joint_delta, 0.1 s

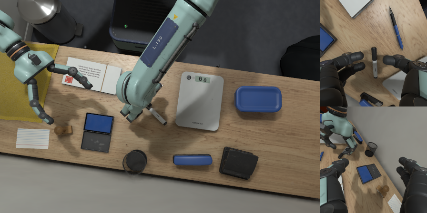R joints 18 38 15 100 72 33 -75, 764 -119 205, 60 69 -40, 80 -51 31, 138, tips 0 -81 176, 15 80 178, -15 79 178. L joints -3 59 16 67 -59 77 -26, 719 106 62, 0 0 -100, -81 59 0, 45, tips 0 34 158, 15 -33 160, -15 -33 160. Torso joints 479. Camera 819 183 945, -11 -2 -99, -14 99 0

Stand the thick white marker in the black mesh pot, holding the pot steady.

R500500500499499500501501t500500500i500500500m500500500 L508510497511501474514493t500498500i500505500m500505500
